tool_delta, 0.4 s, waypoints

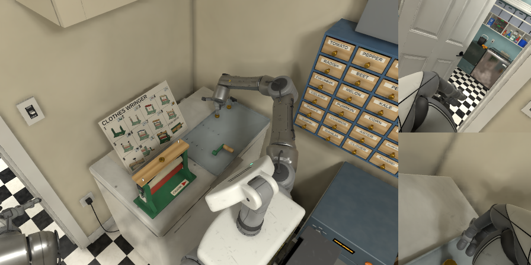R 117 1065 1174, 0 100 0, 17 0 99, 29, tips 15 29 133, 25 75 135, 7 75 134, -11 43 71. L -545 748 415, 1 44 90, 100 -7 3, 104, tips 9 10 133, 25 -112 135, 6 -113 135, -11 -113 131. Base. Camera 1124, 1 73 68, 100 -1 0

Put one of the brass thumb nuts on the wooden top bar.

R501500537500500500505t500496502i500502500m500502501r500500501 L500500500m500500500 B500500500
